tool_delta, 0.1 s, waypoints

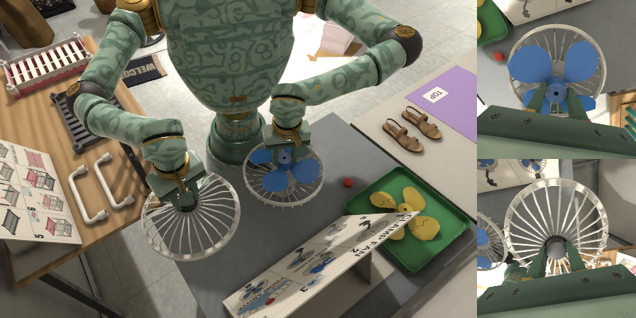R -163 628 368, 0 100 0, -79 0 -61, 36. L 78 691 521, 0 100 1, -100 1 -9, 38. Base. Camera 875, -5 79 61, 100 7 0

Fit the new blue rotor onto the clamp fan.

R500500500500500500490 L500499509499500500490 B500500500
